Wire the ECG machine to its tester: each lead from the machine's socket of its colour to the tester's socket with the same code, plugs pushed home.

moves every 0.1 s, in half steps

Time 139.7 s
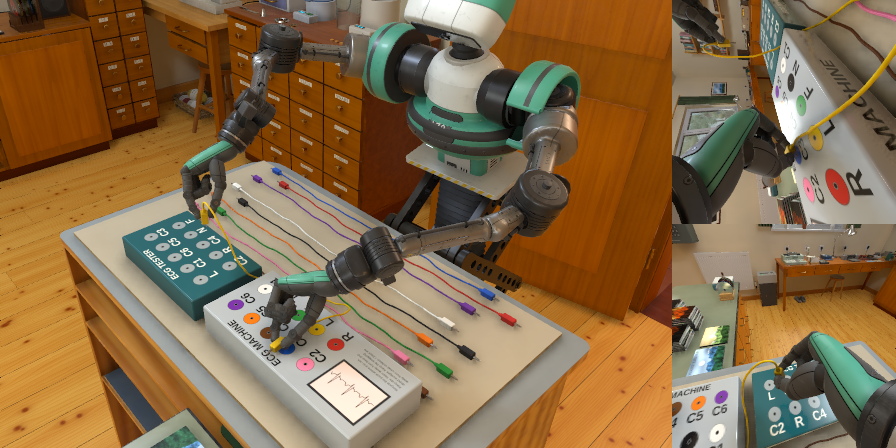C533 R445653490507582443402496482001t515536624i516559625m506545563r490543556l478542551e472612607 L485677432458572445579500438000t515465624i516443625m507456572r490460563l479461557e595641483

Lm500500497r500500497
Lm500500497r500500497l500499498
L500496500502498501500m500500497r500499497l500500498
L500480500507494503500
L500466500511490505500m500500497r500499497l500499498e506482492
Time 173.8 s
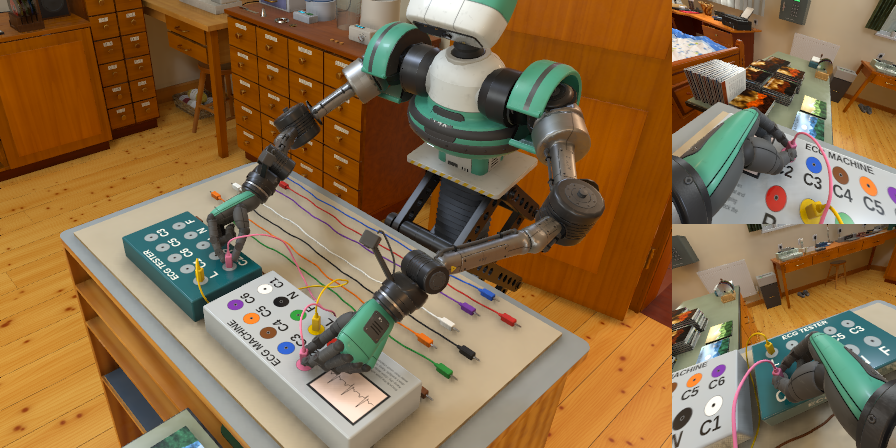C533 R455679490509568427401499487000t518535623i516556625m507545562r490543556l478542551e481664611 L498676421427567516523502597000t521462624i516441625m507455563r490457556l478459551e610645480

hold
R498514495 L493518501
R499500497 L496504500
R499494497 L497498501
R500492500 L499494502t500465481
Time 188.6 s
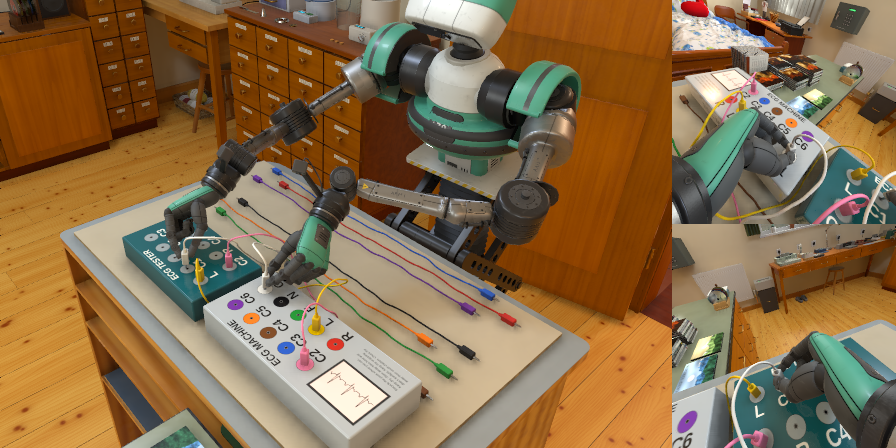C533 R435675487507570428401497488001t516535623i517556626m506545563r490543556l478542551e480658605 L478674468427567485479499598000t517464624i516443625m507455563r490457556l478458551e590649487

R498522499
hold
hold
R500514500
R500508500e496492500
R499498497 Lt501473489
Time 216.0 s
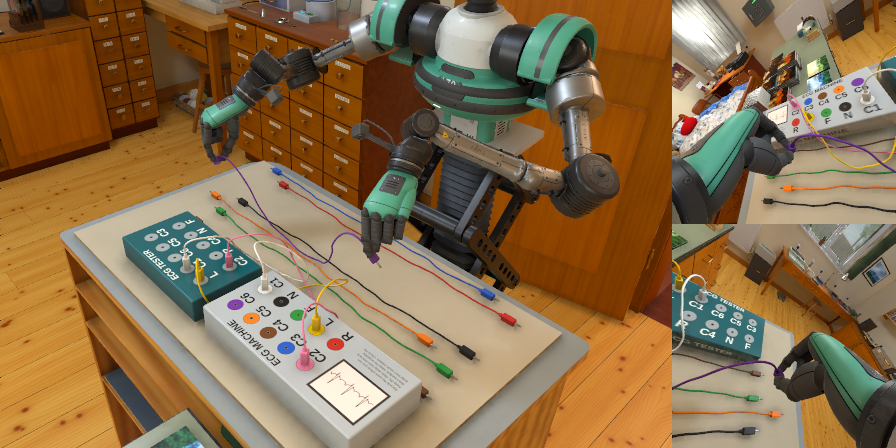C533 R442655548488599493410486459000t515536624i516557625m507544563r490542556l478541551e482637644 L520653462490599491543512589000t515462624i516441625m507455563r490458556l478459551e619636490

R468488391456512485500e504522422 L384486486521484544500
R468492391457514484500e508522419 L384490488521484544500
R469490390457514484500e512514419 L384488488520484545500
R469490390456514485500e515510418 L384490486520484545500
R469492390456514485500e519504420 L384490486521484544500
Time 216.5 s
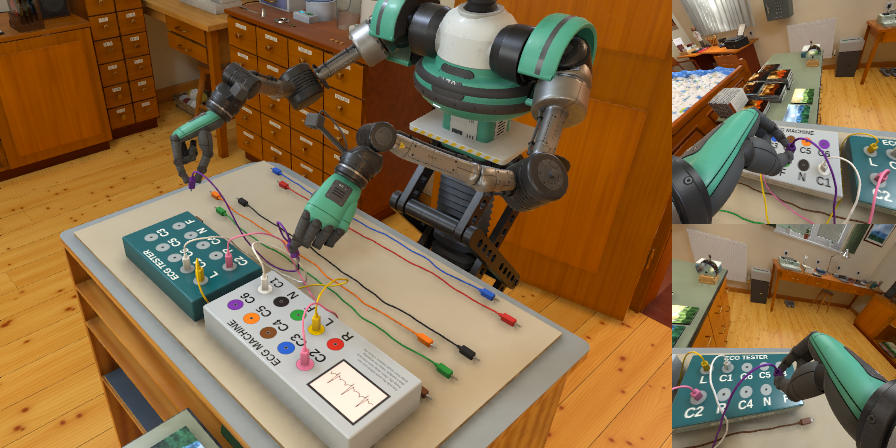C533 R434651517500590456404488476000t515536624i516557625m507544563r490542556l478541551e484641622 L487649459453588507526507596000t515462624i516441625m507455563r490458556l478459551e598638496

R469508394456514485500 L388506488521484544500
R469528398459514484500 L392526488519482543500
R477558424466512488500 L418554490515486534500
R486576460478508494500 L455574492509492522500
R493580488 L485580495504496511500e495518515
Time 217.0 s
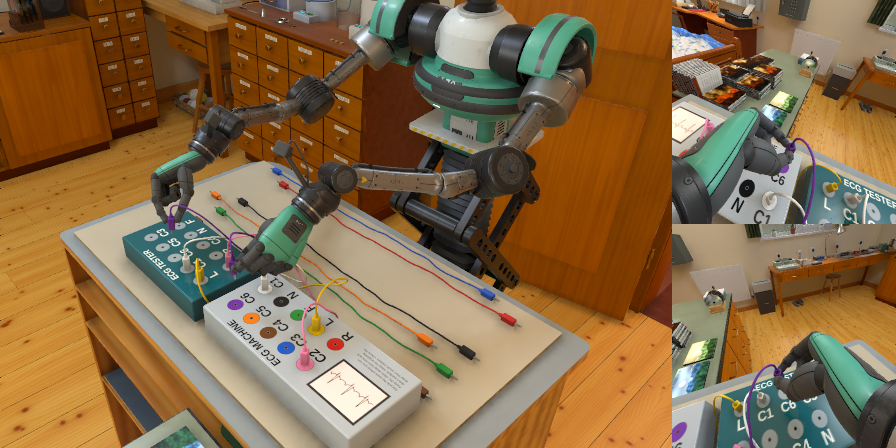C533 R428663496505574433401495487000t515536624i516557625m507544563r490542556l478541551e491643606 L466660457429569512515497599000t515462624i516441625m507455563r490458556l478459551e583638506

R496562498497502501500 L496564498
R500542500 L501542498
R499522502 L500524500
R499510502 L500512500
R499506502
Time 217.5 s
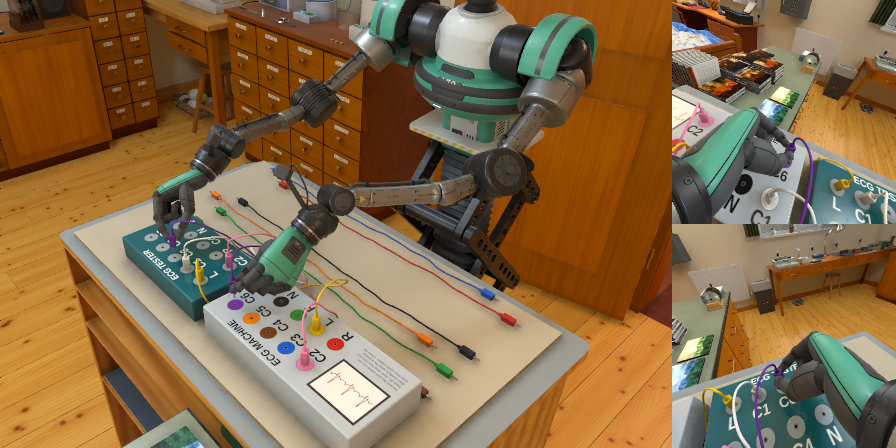C533 R428671496505573432401494487000t515536624i516557625m507544563r490542556l478541551e493645605 L465669457428569512514498599000t515462624i516441625m507455563r490458556l478459551e582640508

L502502501t505474489r500499499
hold
hold
Rt506526489i505475488m500501500r499501500l500501500
hold
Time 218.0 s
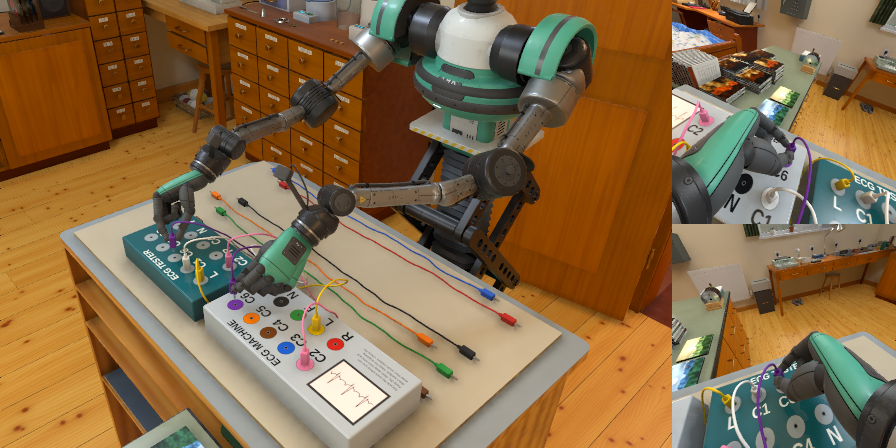C533 R428671496504573432401494487001t516535624i516557625m507545563r490543556l478542551e493645605 L465669457428569512514498599000t515463624i516441625m507455563r490457556l478459551e582640508

R499502502495500496500 L503502499499500502500
R496508503490502489500 L503506499497500507500
R496512505488502488500 L504510500497500507500
R499510502493500492500 L502512501
R499510502 L500510500
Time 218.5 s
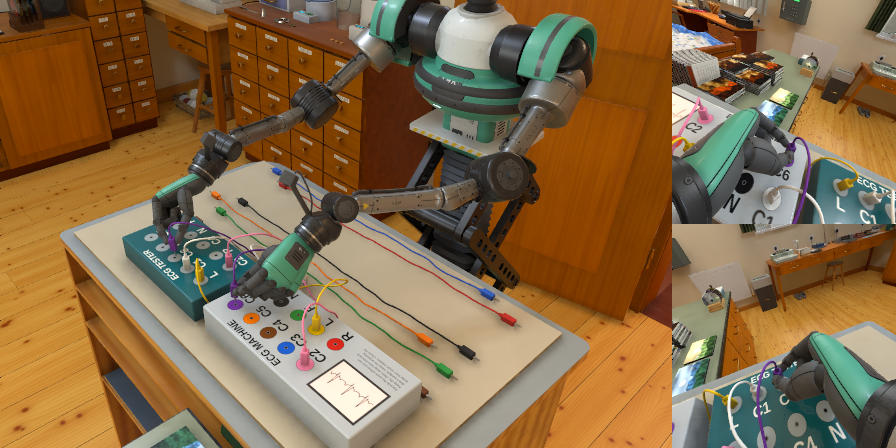C533 R427673496509568428401501488001t518535624i516557625m507545563r490543556l478542551e494646606 L466671456426567510514501599000t515463624i516441625m507455563r490457556l478459551e584642508

R500508500 L499510502
R500510500t502526488 L501510503
R500510500 L502512501
R500510500 L500510500
R502512501 L500510500
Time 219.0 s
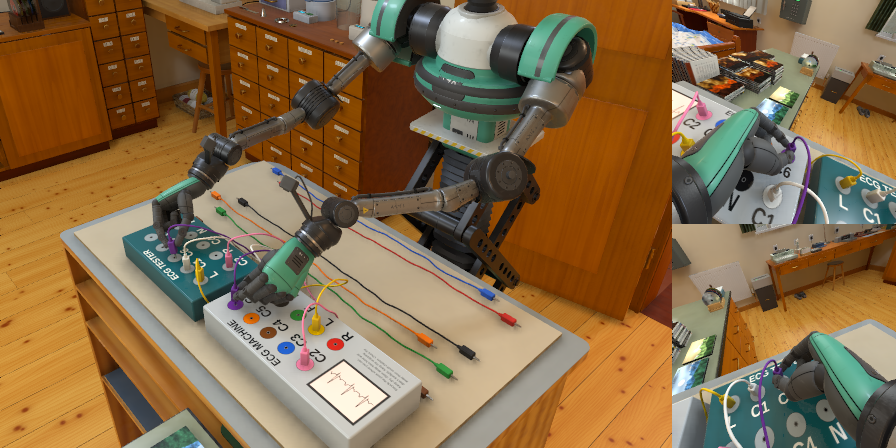C533 R427675496509568427401500488000t518536624i516557625m507545563r490543556l478542551e494646606 L466673457426566510514501599000t516463624i516441625m507455563r490457556l478459551e584643509

Rt501525489i505474488
R500512500
hold
hold
R503514499t500527488i506471485
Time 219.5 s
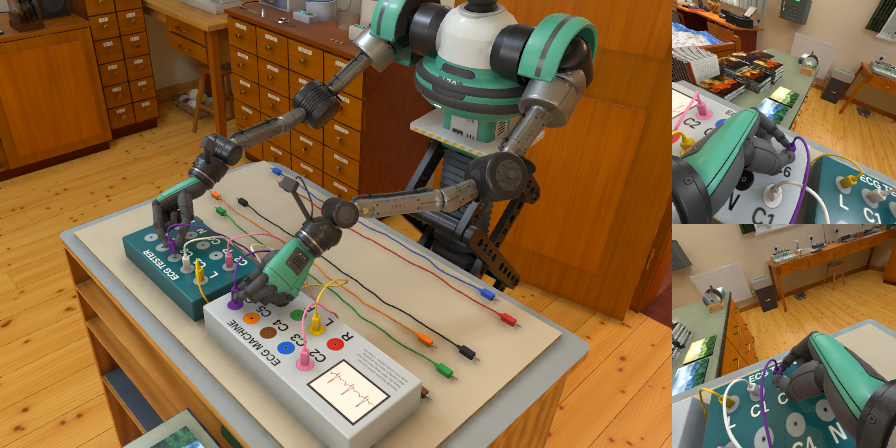C533 R427675497509568427401500488000t519536623i516558625m507545563r490543556l478542551e494646606 L466674457426566510514501599000t516463624i516441625m507455563r490457556l478459551e584643509

R505518498t500529487i506469484
R503518499t500529486i506469483
R501518498 L498506499
hold
hold
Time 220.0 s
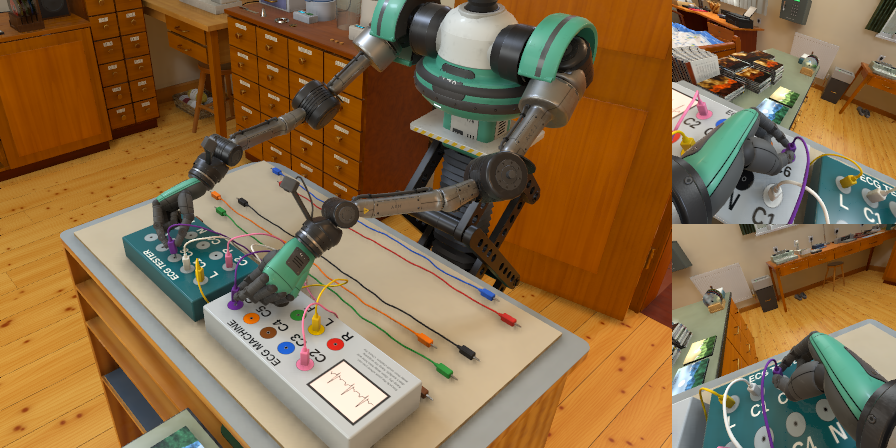C533 R427675497509567427401500488000t519536623i517557625m507545563r490543556l478542551e494647606 L466674457426566510514501599000t516463624i516441625m507455563r490457556l478459551e584643509

R503518499
hold
hold
hold
R503512499t499529486
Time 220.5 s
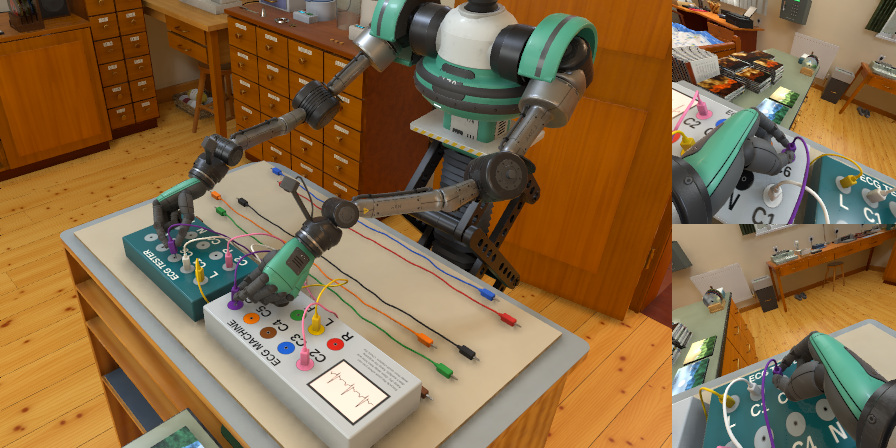C533 R427675497509567427401500488000t518536623i517558625m507545563r490543556l478542551e494647606 L466674457426566510514501599000t516463624i516441625m507455563r490457556l478459551e584643509

R501506498
R501498498
R500490500
R498486499
R498484499e492492503
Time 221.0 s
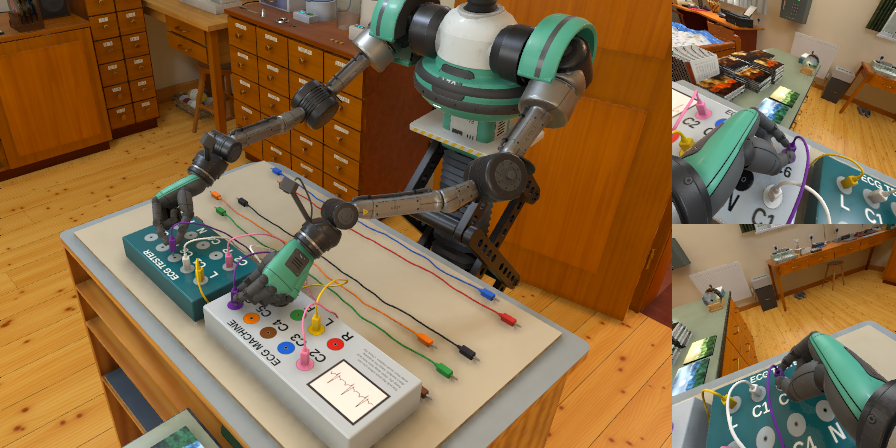C533 R427673496509568428401501488000t512537623i517557625m507545563r490543556l478542551e494646606 L466674457426566510514501599000t516463624i516441625m507455563r490457556l478459551e584643509

R500490500
Lt502474488
Rt509528487i506468483
R500500500
hold
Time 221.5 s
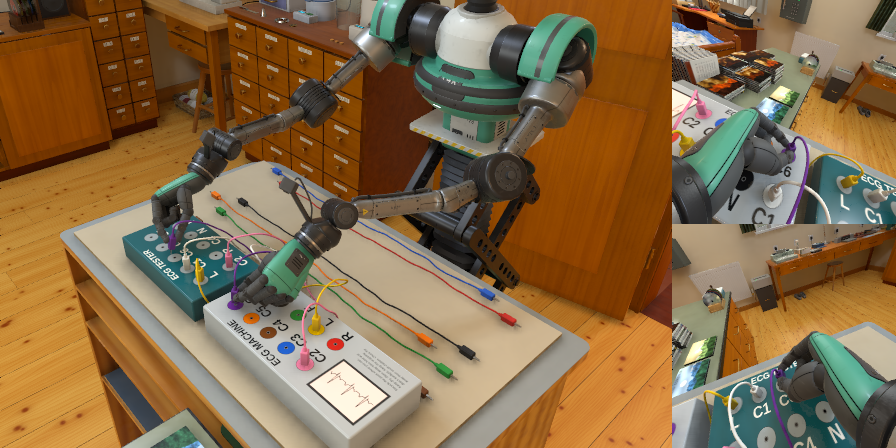C533 R427672497509568428401501488000t509537623i516557625m507545563r489543556l478542551e493646606 L466674457426566510514501599000t515463624i516441625m507455563r490457556l478459551e584643509

Rt511529487i506469483
hold
hold
Rt511529486
R501502498499500497500
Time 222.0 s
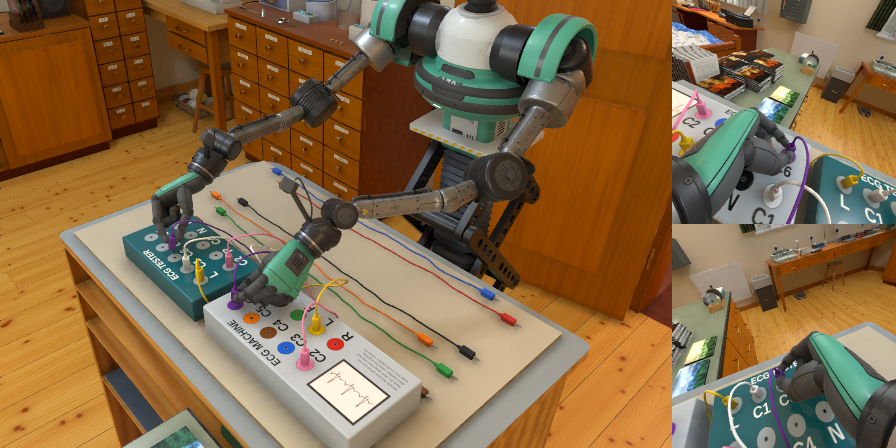C533 R427672497509568428401501488000t512536623i516557625m507545563r490543556l478542551e493646606 L466674457426566510514501599000t515463624i516441625m507455563r490457556l478459551e584643509

R504506497497500492500
R504508497497500492500
R501510498
R498510499
R497512501
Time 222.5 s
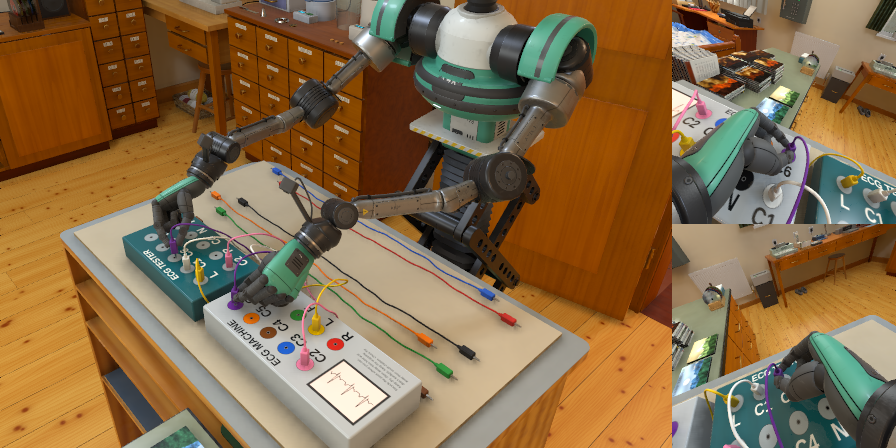C533 R428675496512567427401505488000t515536624i516557625m507545563r489543556l478542551e493646606 L466674457426566510514501599000t515463624i516441625m507455563r490457556l478459551e584643509

R499512502
R500512500
hold
R503510499501500498500
R503510499
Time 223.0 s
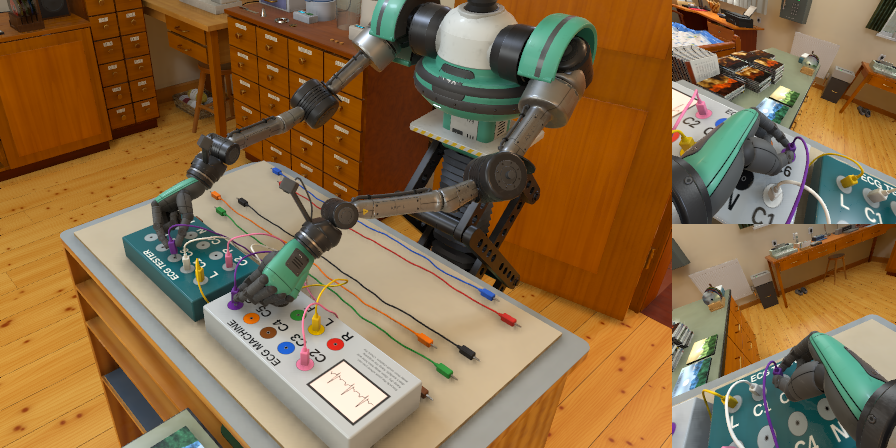C533 R427675496512566426401505488000t518536624i516557625m507545563r489543556l478542551e493646605 L466674457426566510514501599000t515463624i516441625m507455563r490457556l478459551e584643509

hold
hold
R503506499
R503500499
R501494498
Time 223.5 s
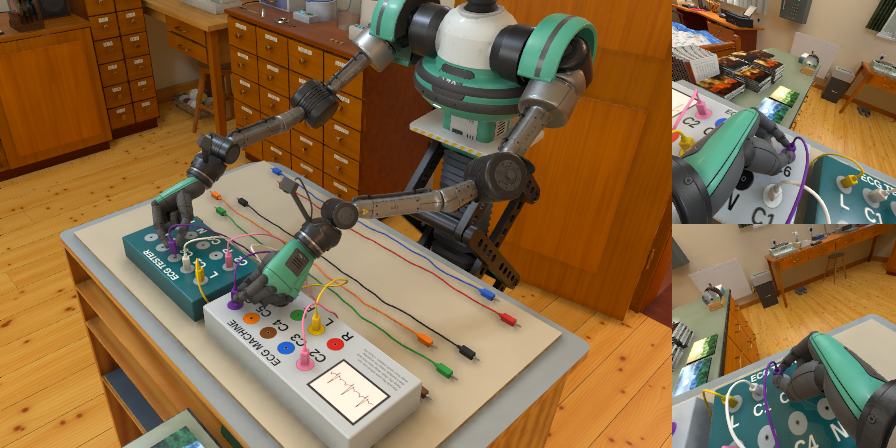C533 R427675496512567426401505488000t518536624i516557625m507545563r490543556l478542551e493646606 L466674457426566510514501599000t515463624i516441625m507455563r490457556l478459551e584643509

R500486500
R500484500
R499488502
Rt502530486
R500496500
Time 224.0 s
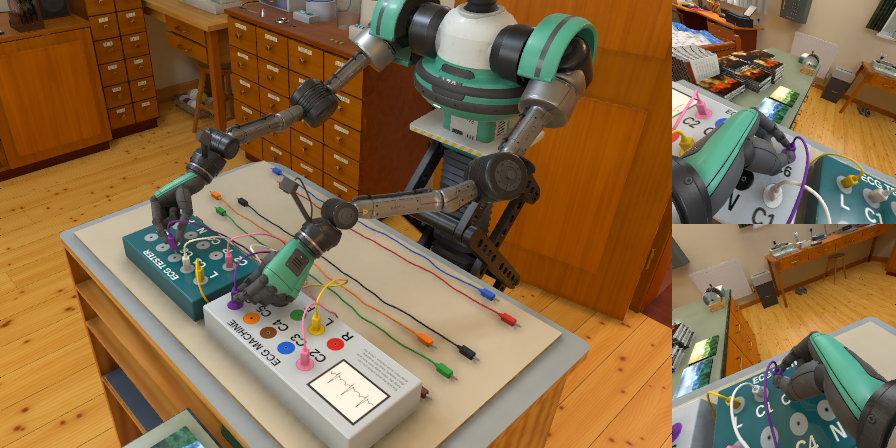C533 R427672496512567426401505488000t517536624i516557625m507545563r489543556l478542551e493645606 L466674457426566510514501599000t515463624i516441625m507455563r490457556l478459551e584643509

R500498500
hold
hold
hold
R502498501506500512500
R506500501512500521500
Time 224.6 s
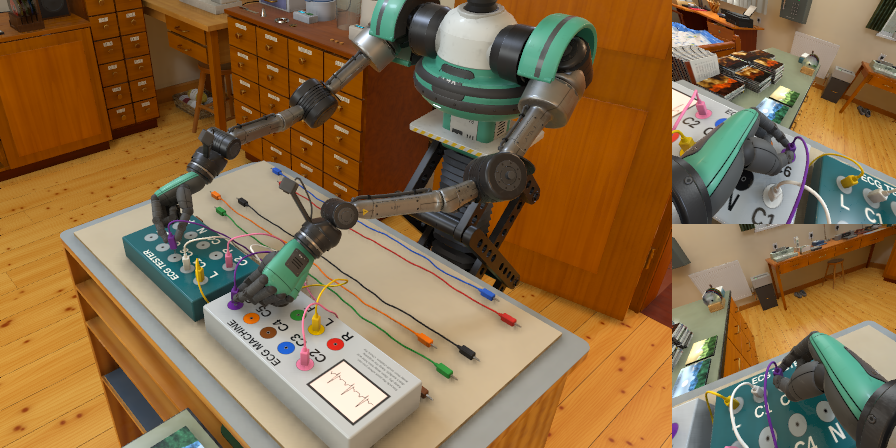C533 R427672496509569428401500488000t517536624i516557625m507545563r489543556l478542551e493645606 L466674457426566510514501599000t515463624i516441625m507455563r490457556l478459551e584643509

R504504500509500518500
R503508499
R500510500
R499512502
R500512500
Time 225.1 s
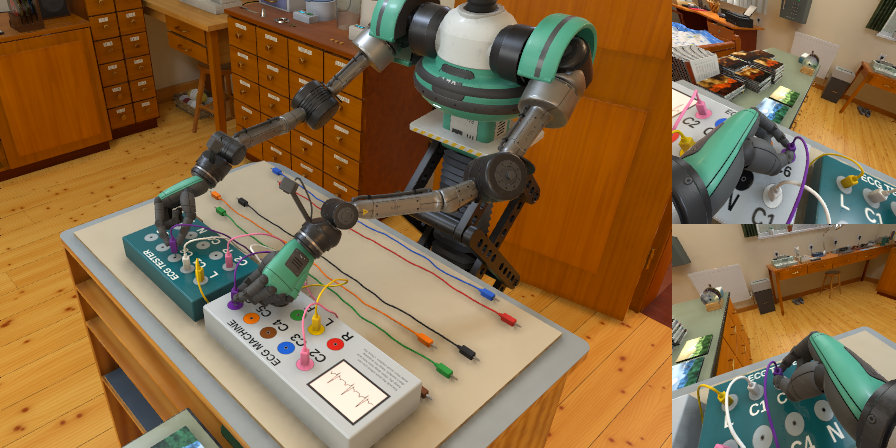C533 R428675497505571430401495488000t517536624i516557625m507545563r490543556l478542551e494647606 L466674457426566510514501599000t515463624i516441625m507455563r490457556l478459551e584643509

R500512500
R500512500
R500514500
hold
hold
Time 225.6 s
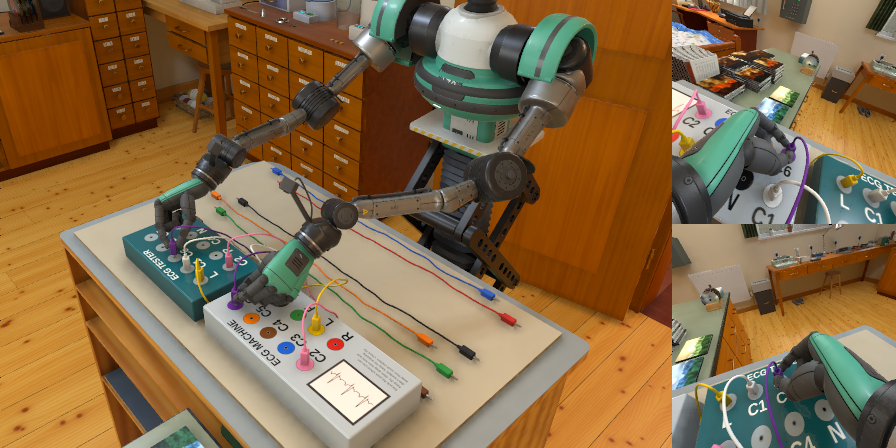C533 R428676497505571430401495488000t517536624i516557625m507545563r489543556l478542551e494647606 L466674457426566510514501599000t515463624i516441625m507455563r490457556l478459551e584643509

hold
hold
R502512501t503532484i507466480 L498504499t505468485i507533482
R502516501t503533484 L497506501t505467483i507535480
R503522499 L496514500t505466483
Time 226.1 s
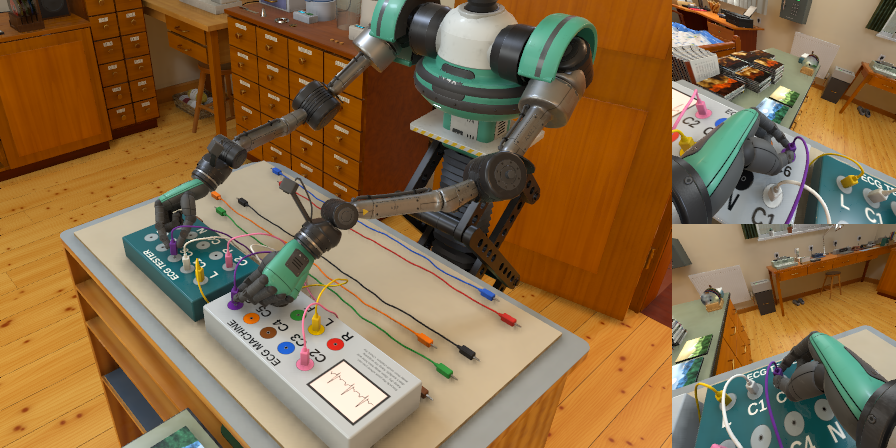C533 R428676497504571429401494488000t517536624i516557625m507545563r489543556l478542551e494647606 L466675457426566510514501599000t516463624i516441625m507455563r490457556l478459551e583643509

R502528496 L496522500
R503532495 L495528502
R503536495 L494532504
R501536498 L494526499
R497534501t503534483 L497524496
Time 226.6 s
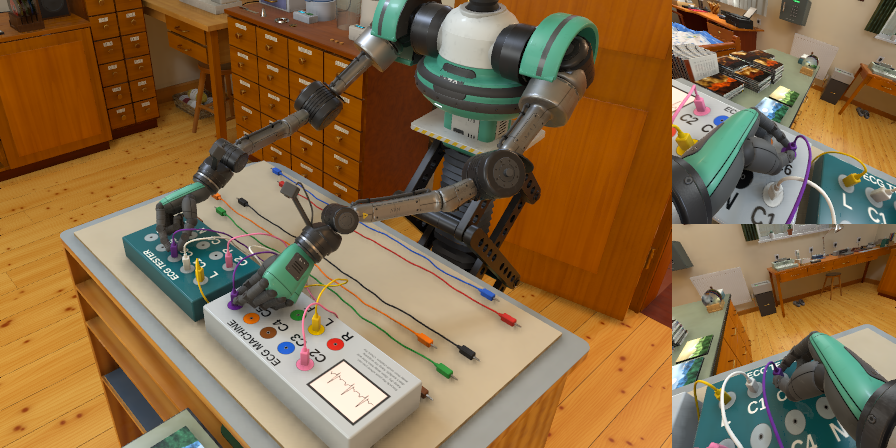C533 R428677496504570429401493488000t517536624i517557625m507545563r489543556l478542551e495647605 L466676457425566510514502599000t517463624i516442625m507455563r490457556l478459551e582643510

R495534497 L494524495
R495534493 L491524496
R500532491 L490522497
R503526490 L489522499
R502526492 L491522500t502465482
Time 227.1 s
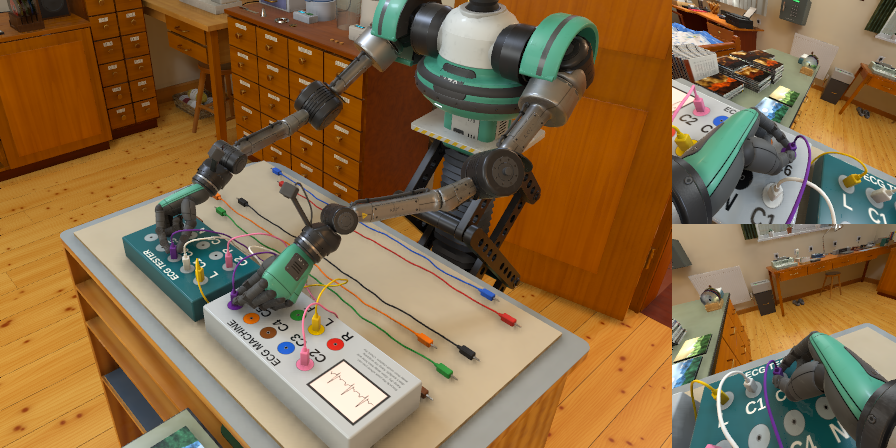C533 R427678496504570429401494488000t518536624i516557625m507545563r489543556l478542551e495647604 L465676457425566510514502599000t517463624i516442625m507455563r490457556l478459551e582642510

R503526495 L494522499t503464481i507533482
hold
hold
R501512498 L497510501
R502500501 L500498500
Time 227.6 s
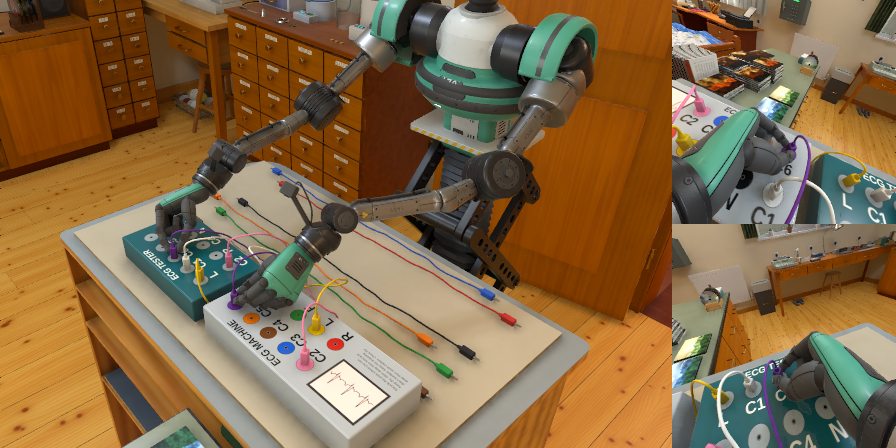C533 R427678496504571430401494488000t517536624i516557625m507545563r489543556l478542551e495647605 L465676457426566510514501599000t516463624i516442625m507455563r490457556l478459551e582643510

R502496501504500497500 L500494500
R504492502 L502492501
L502492501
Lt505468483i507531483
Lt505467482i507533482
Lt505465481i507534481
Rt503526488i505473487 Lt504473487i505527487
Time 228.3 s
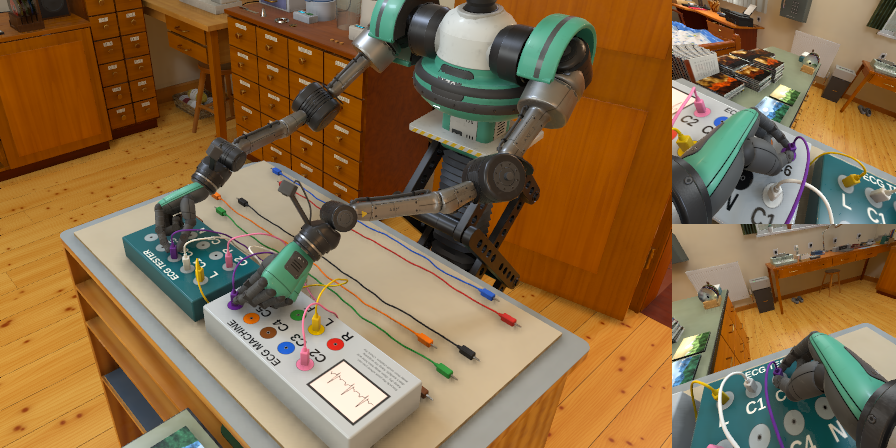C533 R427678496505572431401495488000t517536624i516557625m507545563r489543556l478542551e495647606 L465676457426567510514500599000t515462624i516442625m507455563r490457556l478459551e583644510

R504498502t501509497i502490497 L502496501t502490497i502510497
R504500502t500499500i500501500 L502500501t500501500i500499500
Rt500499500 Lt500501500i499499500
R503496504t500498500i500501499 L502496501t500501500i499498500
R502482505t500498500i500501499e491496509 L506478501t500502500
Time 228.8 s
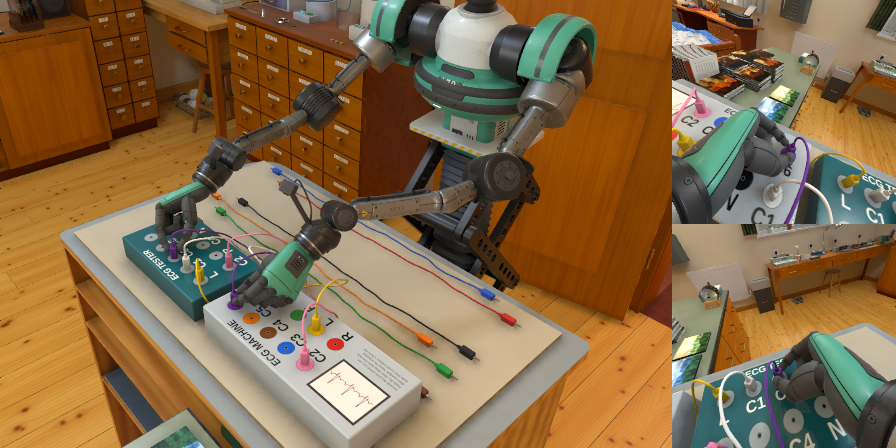C533 R428678497505572430401495488004t517534624i516561625m507545563r489543556l478542551e495648606 L466675457426566510514501599004t515465624i515438625m507455563r490457556l478459551e583643510

R500462509502498501500t499494500i499504499m500500502r500499501l500499501e486492515 L515458501498500499500t500507500i500495500m500500502r500501501l500501501e520498481
R499442526511492510500t499489501i499511500m500501504r500500503l500500503e478488527 L540434499490506493500t500513500i500489500m500499504r500503503l501502503
R502432541521486517500t499487500i499513500m500499505r500499504l500499504e472484540 L563418499483514485500t500514500i500487500m499501505r500502506l501502505
R507432541529480523500t499491500m499498507l501498505 L571422501474522476500i500492500m499502507r500501504
R512440535531478524500i500503500m499498507r501497504 L567436499467528471500m500502507r500500503
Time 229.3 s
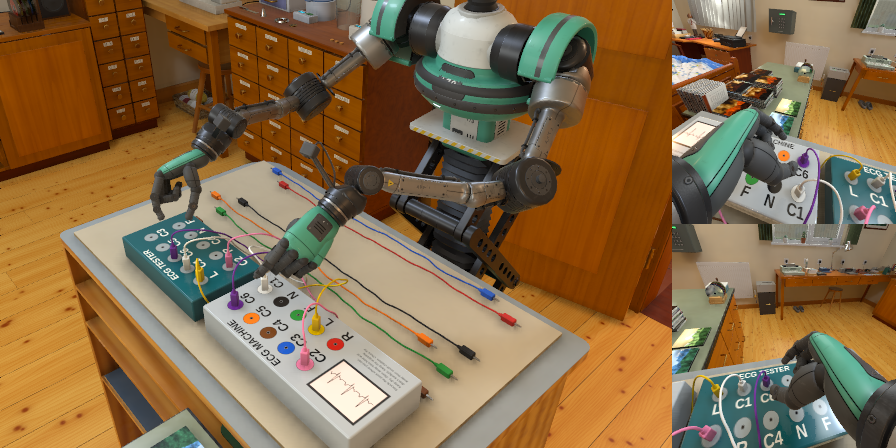C533 R428662505501582443404485476024t515520624i515574625m506544570r490542560l478540556e489644613 L479657456436576507526513596024t515480624i515426625m506456570r490460561l479461556e595642501

R514452536533476525500r500498504 L569464486466530468500t500501500r500499504l500500502
R516464541533476525500r500498503l500500502 L575488469466530468500m500500503r500500504
R514478549532476526500m500500501r500500502 L579502460466528468500r500500502l500500502
R509490555532478526500r500500502 L580504459466528468500r500500502
R505502558533478525500l501500501 L579506460466528470500l500500502
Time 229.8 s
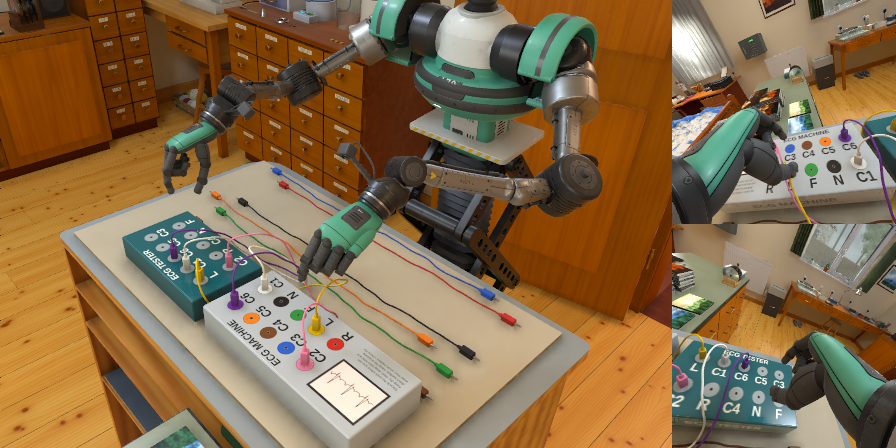C533 R431656519489594469417474451024t515519624i515574625m506543574r490539565l478540558e483639624 L500655447461592494555529578025t515481624i515426626m506457574r490460565l478461558e611637491

R503506559533476525500r500501501 L577508460466528470500
R503508559533476525500r500501501 L577508460466528468500
R503508559533478525500l500499501 L577506460466528468500
R503510559533478525500 L579508460466528470500l501500500
R503512559533478525500 L579510460466528470500e562466490
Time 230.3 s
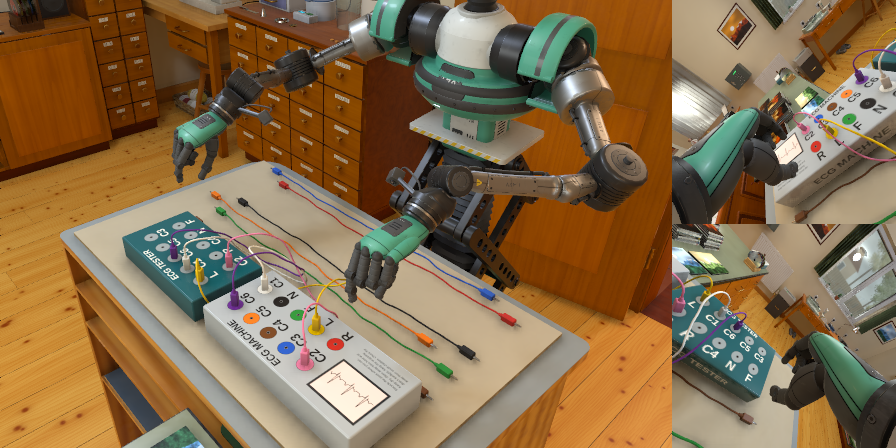C533 R431659535470595493436475427024t515519624i515574625m506543574r490540566l478539560e481636637 L522657436483594471581530551025t515481624i515426626m506457574r490460566l479461559e628630487

R503514559533478525500 L579510460466528468500
R502522556533478525500 L579510460467528471500
R502536547533478525500e499482539 L576516461467528471500
R501548536533478525500 L574526462466528470500
R499558520533478525500 L559548466466528468500
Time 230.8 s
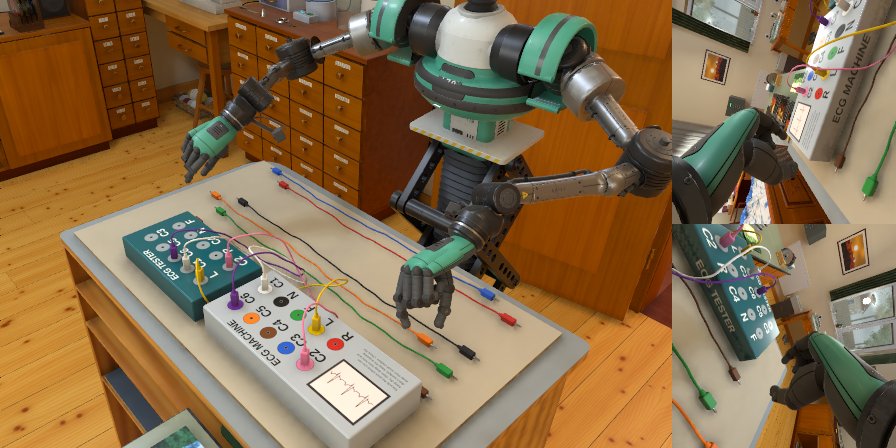C533 R430667549448585512458487410024t515519624i515574625m506543574r490540566l478539560e481631648 L543662425498584445597516520025t515481624i515426626m506457574r490460566l479461559e644623487

R498564508531478524500 L539570474468528469500
R498566499527480522500 L517584484472522475500
R497564496523484518500 L503586493477516482500
R497554496514490511500 L496572498489510490500
R497544496506496505500 L496554498495504496500
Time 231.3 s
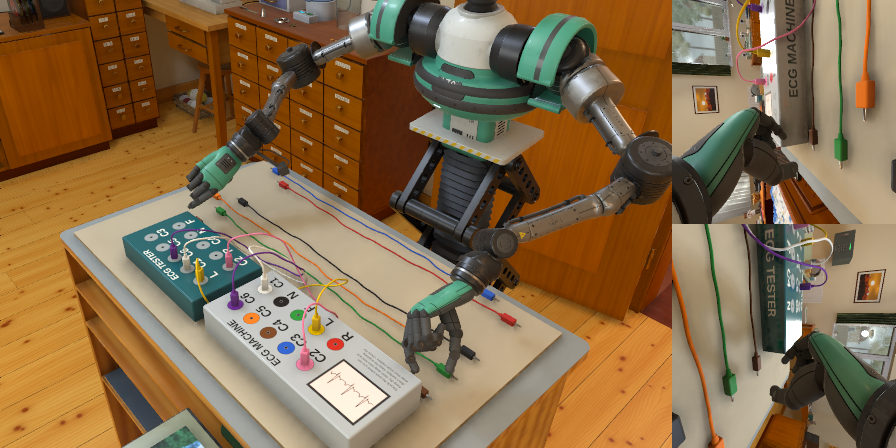C533 R429683549433572519473500404024t515520624i515574625m506543574r490540566l478539560e482636646 L546682421502572431600500503025t515481624i515426626m506457574r490460566l479461559e644627489

R498528499 L496530498
R500514500 L498514499
L500504500
R500500500
hold
L500500500
hold
L500500500
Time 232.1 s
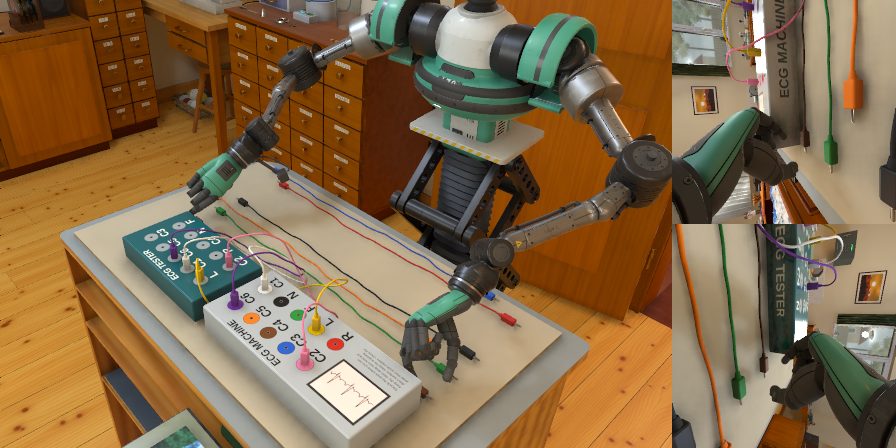C533 R429686548433572519473500404024t515520624i515574625m506543574r490540566l478539560e483637645 L545685421502572431600500503025t515481624i515426626m506457574r490460566l479461559e642629489

R500502500
R502508501 L502508501
R504516502500502500500 L502516501500502500500
R504524502500504500500 L502526501500504500500
R503528504 L502528501500504500500
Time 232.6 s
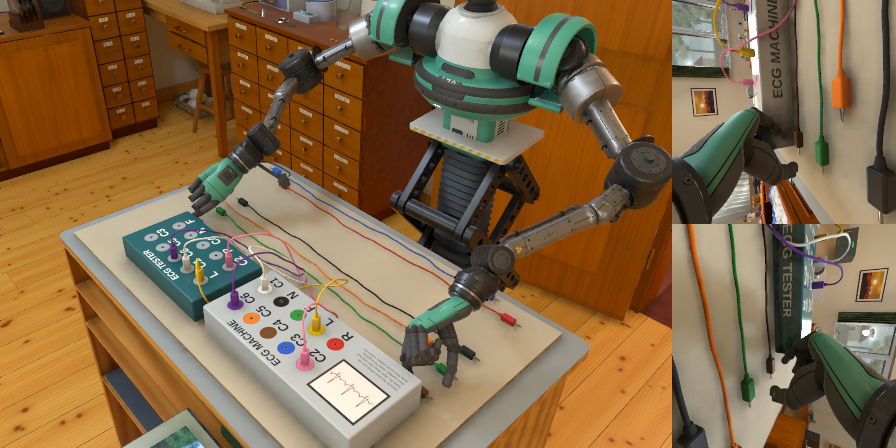C533 R430690549434572520471500404024t515520624i515574625m506543574r490540566l478539560e483639645 L546689421501572431600500501025t515481624i515426626m506457574r490460566l479461559e642630489

R501524503 L502526501
R500516500 L502518501
R501510498 L499510502
R502506501 L500504500
hold
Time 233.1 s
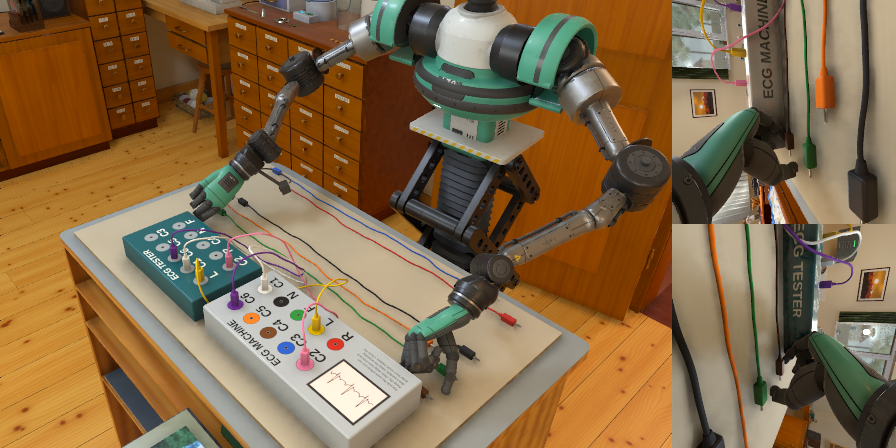C533 R430694549434572520471500404024t515519624i515574625m506543574r490540566l478539560e484640644 L546693421500572431600500500025t515481624i515426626m506457574r490460566l479461559e641632490

hold
L502500501
hold
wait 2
R503500499t500504500i500496500 L500500504t500495500i499505500
R507500499500502500500 L500500509500498500500
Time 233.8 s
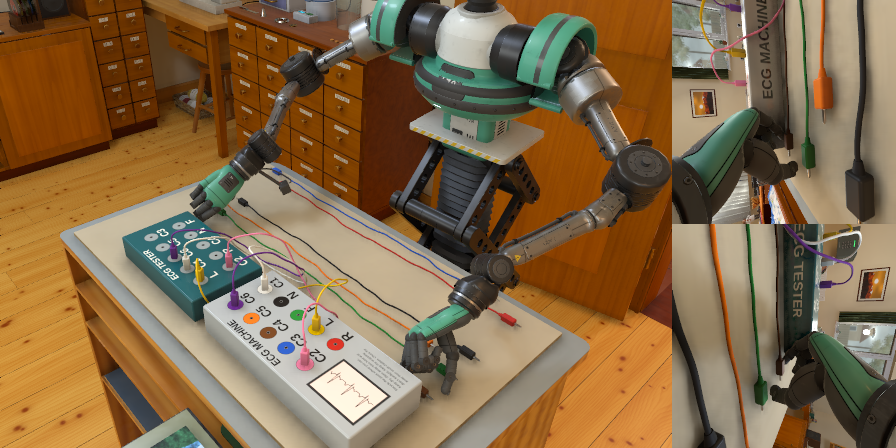C533 R430694549434572520471500404022t515521624i515573625m506543574r490540566l478539560e484640644 L546693421500572431600500500021t515478624i515428626m506457574r490460566l479461559e641632490

R509500500500510500500t500504500i500496500 L499500511500490500500t500495500i500506500
R507498499500516500500t500503500i500496500 L497498510500480500500t500496500i500505500
R506498496500520500500t500503500i500496500 L497500510500474500500t501496499i501506499
R505498498500520500500t500503500i500496500 L497498507500474500500t501485496i502516495m500500498r500500498l500500498
R505500498500520500500t500503499i500496499l501500499 L497498505500474500500t502473491i504527490m500500497r500500497l500500497
